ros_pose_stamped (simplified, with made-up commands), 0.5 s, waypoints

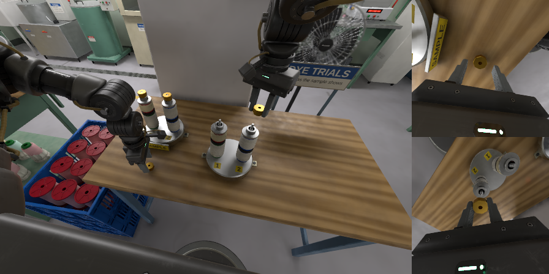R 496 -67 281, 0 0 -100, 51 86 0, 30. L 399 296 44, 0 0 -100, -96 -26 0, 56. Base. Head 11 49. Camera 127 15 558, 65 12 -75, 19 -98 0
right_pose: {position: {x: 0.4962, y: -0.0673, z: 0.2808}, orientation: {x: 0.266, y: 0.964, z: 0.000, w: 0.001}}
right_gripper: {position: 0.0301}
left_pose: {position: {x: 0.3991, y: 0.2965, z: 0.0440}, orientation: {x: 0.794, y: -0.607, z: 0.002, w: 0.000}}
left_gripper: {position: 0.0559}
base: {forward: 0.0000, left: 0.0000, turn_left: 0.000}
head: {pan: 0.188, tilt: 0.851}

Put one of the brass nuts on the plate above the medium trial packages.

right_pose: {position: {x: 0.4981, y: -0.0635, z: 0.2792}, orientation: {x: 0.263, y: 0.965, z: 0.000, w: 0.002}}
right_gripper: {position: 0.0000}
left_pose: {position: {x: 0.3993, y: 0.2963, z: 0.0443}, orientation: {x: 0.792, y: -0.610, z: 0.006, w: 0.001}}
base: {forward: 0.0000, left: 0.0000, turn_left: 0.001}
